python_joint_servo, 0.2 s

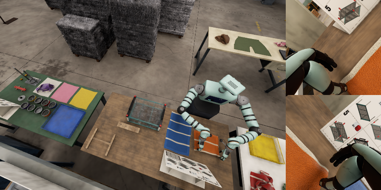R joints 83 43 -61 89 74 -89 86, 643 -87 863, 0 0 -100, 100 7 0, 40, tips 13 13 104, 17 66 105, 3 66 105. L joints 82 46 -60 87 74 -86 82, 657 124 861, 0 0 -100, -100 5 0, 40, tips 13 -13 105, 17 -65 106, 4 -66 105. Torso joints 161. Base. Camera 1001 -597 2125, -51 -15 -85, -31 95 2
right.servo_j([1.452, 0.746, -1.058, 1.552, 1.283, -1.550, 1.508])
right.gripper.move(0.040)
right.move_thumb(0.013, 0.013, 0.104)
right.move_index(0.017, 0.066, 0.105)
right.move_middle(0.003, 0.066, 0.105)
left.servo_j([1.426, 0.808, -1.039, 1.524, 1.288, -1.495, 1.424])
left.gripper.move(0.040)
left.move_thumb(0.013, -0.013, 0.105)
left.move_index(0.017, -0.065, 0.106)
left.move_middle(0.004, -0.066, 0.105)
torso.move(0.161)
base.move(0.000, 0.000, 0.000)

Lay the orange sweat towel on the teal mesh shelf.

right.servo_j([1.439, 0.768, -1.044, 1.605, 1.302, -1.509, 1.407])
right.move_thumb(0.013, 0.013, 0.105)
left.servo_j([1.425, 0.808, -1.024, 1.519, 1.312, -1.442, 1.292])
left.move_thumb(0.013, -0.012, 0.104)
